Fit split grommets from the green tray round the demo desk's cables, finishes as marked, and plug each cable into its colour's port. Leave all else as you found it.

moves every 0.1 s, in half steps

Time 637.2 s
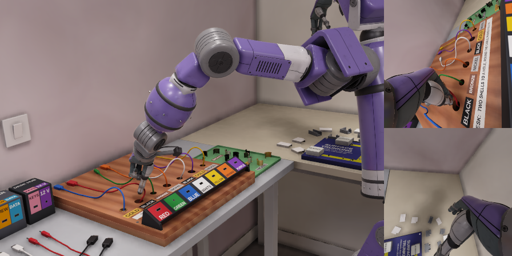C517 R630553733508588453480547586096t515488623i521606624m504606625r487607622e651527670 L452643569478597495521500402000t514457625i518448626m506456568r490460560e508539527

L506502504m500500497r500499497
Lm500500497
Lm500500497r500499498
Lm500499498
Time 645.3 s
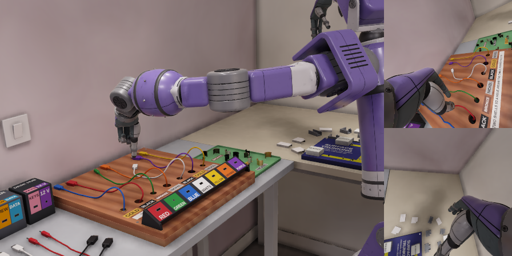C517 R630553733508588453480547586096t515488623i521606624m504606625r487607622e651528670 L449614572500600500525500403005t515467624i516439626m506456574r490460566e514558509

L558514573498474501500
L572516591498468501500
L577516598499466498500
L579518604499466498500
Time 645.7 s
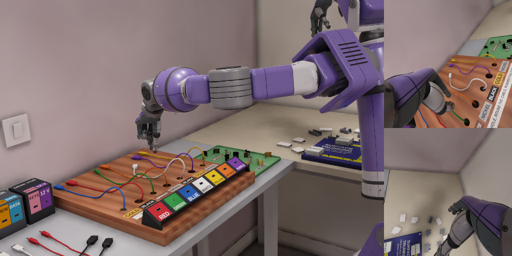C517 R630553733508588453480547586096t515488623i521606624m504606625r487607622e651528670 L464618590501600498545498411005t515467624i516439626m506456574r490460566e514557508

L580518605499464498500
L579518604500462500500
L577516602500462500500
L579516604500462500500e473564598
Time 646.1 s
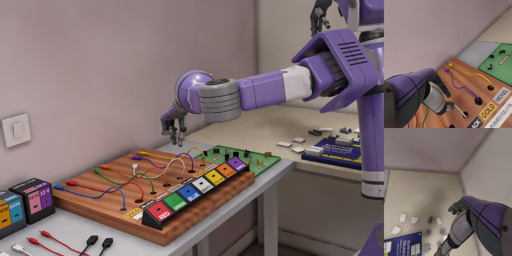C517 R630553733509588453480547586096t515488623i521606624m504606625r487607622e651528670 L482622613502600497567497426005t515467624i516439626m506456574r490460566e508568521

L578516604500464500500e480562614
L578518604499464498500
L578522600499464498500
L576524596499468498500
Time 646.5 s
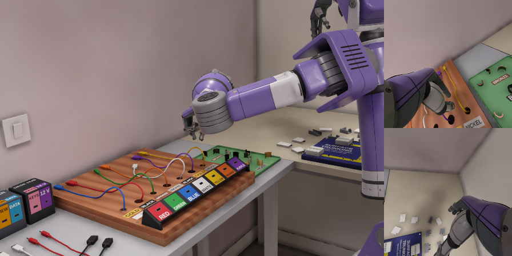C517 R630553733509588453480547586096t515488623i521606624m504606625r487607622e651528670 L499625635504600498585496447005t515467624i516439626m506456574r490460566e506582547

L572534589499474498500
L563544578500480500500e532536604
L553550567500486500500
L546554559500490500500
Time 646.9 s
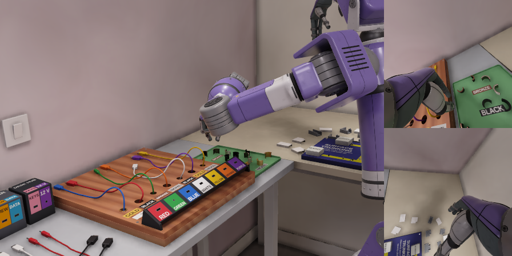C517 R630553733509588453480547586096t515488623i521606624m504606625r487607622e651528670 L513634652505600498592495461005t515467624i516439626m506456574r490460566e513591570

L541556552500492500500
L540556549500492500500
L535546542500494500500
L523532529
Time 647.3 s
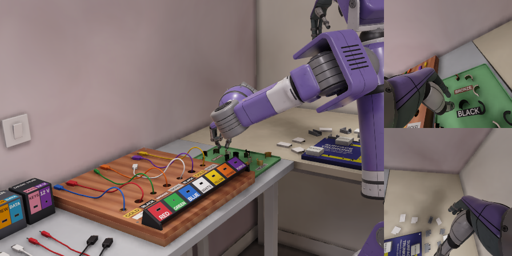C517 R630553733508588453480547586096t515488623i521606624m504606625r487607622e651528670 L521646663505600498594494467005t515467624i516439626m506456574r490460566e522597582

L513520516500498500500
L505510507
hold
hold
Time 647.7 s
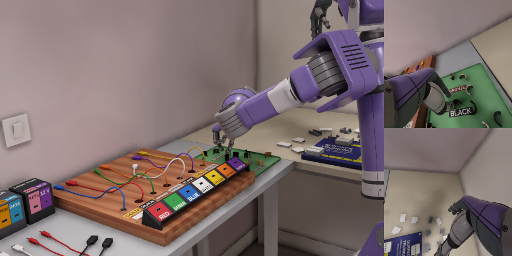C517 R630553733508588453480547586096t515488623i521606624m504606625r487607622e651528670 L523648665505600498594494468005t515467624i516439626m506456574r490460566e524598585

L500504500
L498508501
L498516501
L496524502503500501500
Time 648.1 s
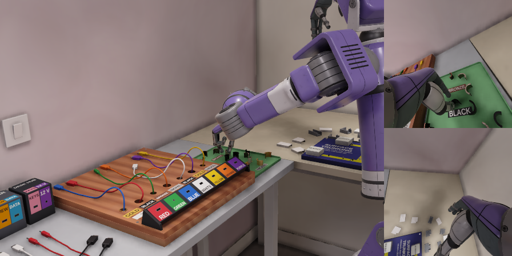C517 R630553733508588453480547586096t515488623i521606624m504606625r487607622e651528670 L523651665505600498594494467005t515467624i516439626m506456574r490460566e524599584

L496526502
L499520503e501502502
L500514500
L500508500
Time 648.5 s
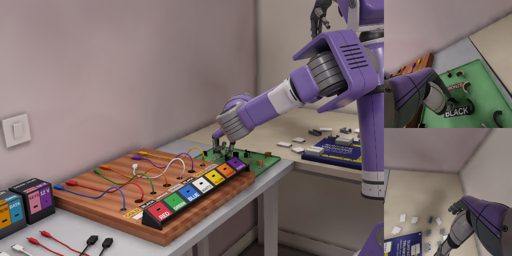C517 R630553733508588453480547586096t515488623i521606624m504606625r487607622e651528670 L522655665505600499594495467005t515467624i516439626m506456574r490460566e525600584

L500504500
hold
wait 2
Lt500495500i500505500
hold
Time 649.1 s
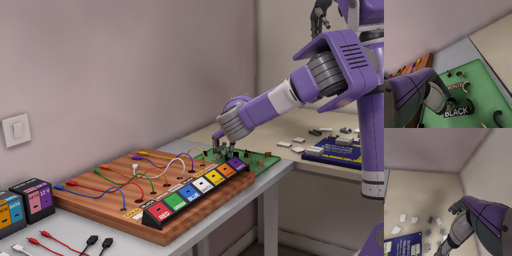C517 R630553733508588453480547586096t515488623i521606624m504606625r487607622e651528670 L523655665505600499594495467003t515466624i516440626m506456574r490460566e525600584

Lt501495500i501506500
Lt500495500i501506500
Lt500496500i501505500
Lt500499499i500503499
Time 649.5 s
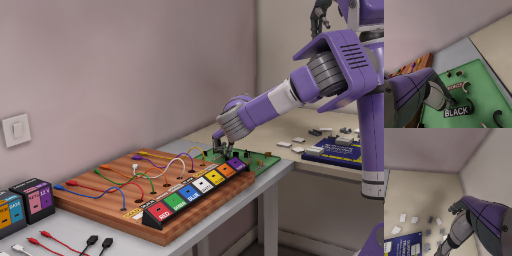C517 R630553733508588453480547586096t515488623i521606624m504606625r487607622e651528670 L523655665505600499594495467000t515461625i516446626m506456574r490460566e525600584

Lt501495498i501507498m500500499r500500499
Lt501494498m500500497r500500497
Lt501493498
Li501506498m500500497r500500497
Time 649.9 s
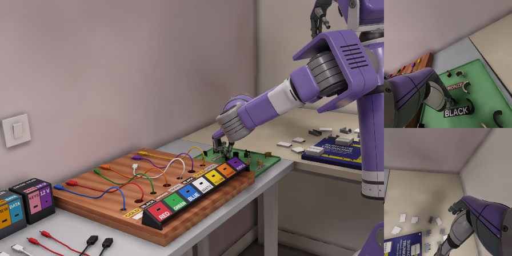C517 R630553733508588453480547586096t515488623i521606624m504606625r487607622e651528670 L523655665505600499594495467000t515461624i517447626m506456571r490460563e525600584

Lm500500497r500500497
Lm500500497
Lm500500497r500499498
hold
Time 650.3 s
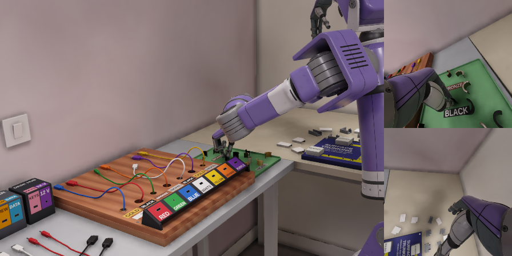C517 R630553733508588453480547586096t515488623i521606624m504606625r487607622e651528670 L523655665505600499594495467000t515461624i517447626m506456567r490459560e525600584

hold
hold
L500498500
L500492500
L500484500
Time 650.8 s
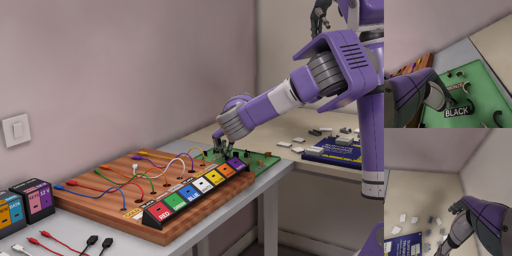C517 R630553733508588453480547586096t515488623i521606624m504606625r487607622e651528670 L523654665505600499594495467000t515461624i517447626m506456567r490459560e525600584

L500474500
L492458490
L477438471
L460426450
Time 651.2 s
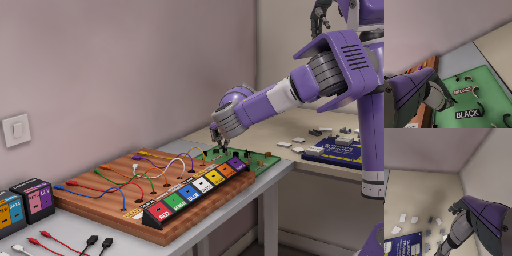C517 R630553733508588453480547586096t515488623i521606624m504606625r487607622e651528670 L518641659505600499594495468000t515461624i517447626m506456567r490459560e519595578

L447422435497502499500e449460439
L440426423497504499500e449454424
L434434415499504498500e454458409
L430454410499506498500e462462399
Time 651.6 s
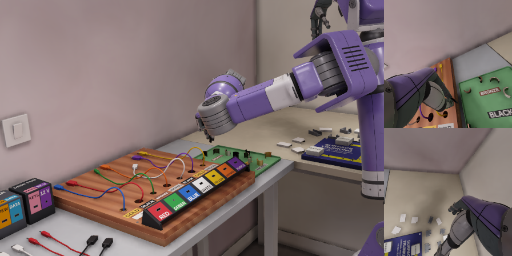C517 R630553733508588453480547586096t515488623i521606624m504606625r487607622e651528670 L506628644505600499593495465000t515461624i517448626m506456567r490459560e511588565

L422476400499508498500e471464387
L419490399499508498500e482460382
L421498398499508498500
L421500398499508498500
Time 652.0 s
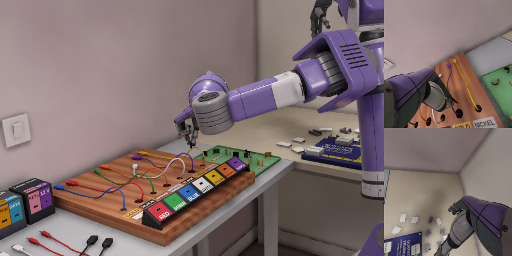C517 R630552733508588453480547586096t515488623i521606624m504606625r487607622e651528670 L488626622506600498591494459000t515461624i517448626m506456567r490459560e506580540

L422502400497508499500
L419500397497508499500
L421500398499510498500
L419498399499508498500
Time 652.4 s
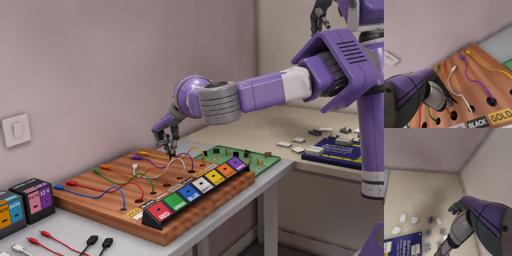C517 R630553733508588453480547586096t515488623i521606624m504606625r487607622e651528670 L471626600507600496588492453000t515461624i517448626m506456567r490459560e509568520

L419498399499508498500
L419500397499508498500
L422502400499508498500
L426500405500508500500
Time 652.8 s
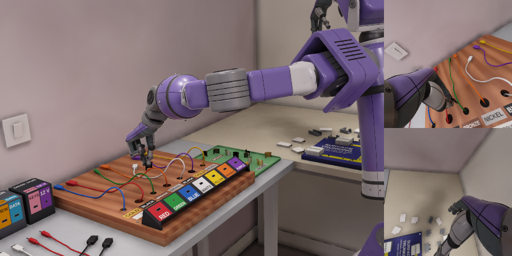C517 R630553733508588453480547586096t515488623i521606624m504606625r487607622e651528670 L454626578508600495585490448000t515461624i517448626m506456567r490459560e513559510

L430498410500508500500
L444500428500506500500
L464500454498504501500t502493498r500499499
L482500477
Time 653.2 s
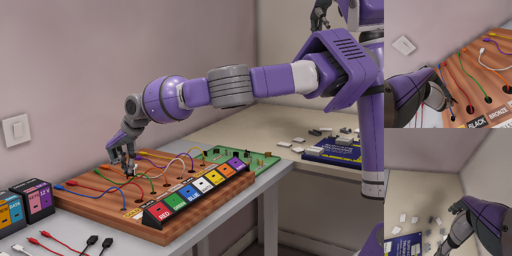C517 R630553733508588453480547586096t515488623i521606624m504606625r487607622e651528670 L443626565508600495583490445000t515461624i517447626m506456567r490458559e514556508

L494500492
hold
hold
hold
L502506504501502497500
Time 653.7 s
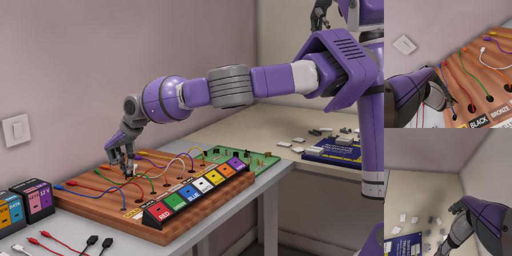C517 R630553733508588453480547586096t515488623i521606624m504606625r487607622e651528670 L443626564508600494583490445000t516461624i517447626m506456567r490458559e514557508

L503512507502502495500
L507522512503500492500
L510532513502500490500
L510546513502500490500
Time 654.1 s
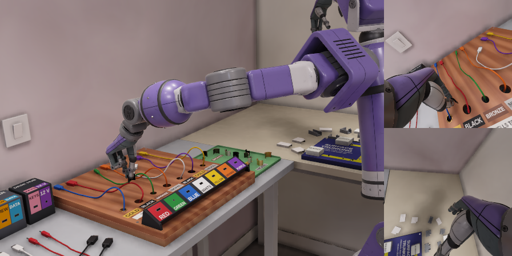C517 R630553733508588453480547586096t515488623i521606624m504606625r487607622e651528670 L444631567513599496582487444000t516461624i517447626m506456567r490458559e513559509

L506552508501500493500
L502558506
L501554502502500499500
L505540502506500498500
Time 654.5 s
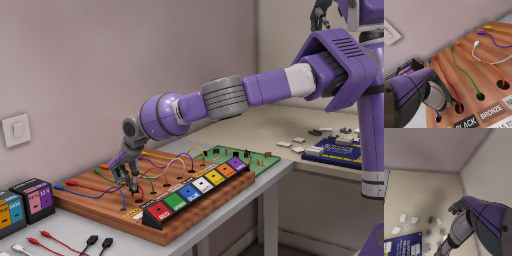C517 R630553733508588453480547586096t515488623i521606624m504606625r487607622e651528670 L445642568517599497581485444000t516461624i517447626m506456567r490458559e511564513

L509526501509500496500
L507512501509498496500t500494498i501507497
L504504500
L502500499502500499500
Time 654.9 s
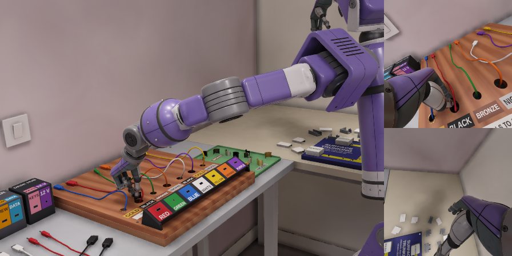C517 R630553733508588453480547586096t515488623i521606624m504606625r487607622e651528670 L447646568519598503581486444000t515461624i517448625m506456567r490458559e511565513

hold
L500500500
hold
hold
L501502502498500505500
